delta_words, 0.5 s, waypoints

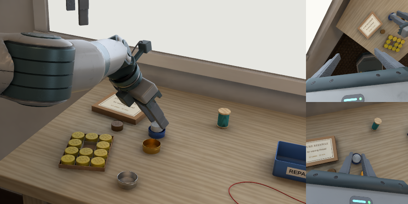R 39 587 1042, 44 82 37, 65 0 -76, 31. L -191 369 1230, 0 100 0, 38 0 -92, 128. Camera 631, 2 46 89, 100 -4 0

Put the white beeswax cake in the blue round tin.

R down 8 tipaway 0 close 3 L right 0 tipaway 0
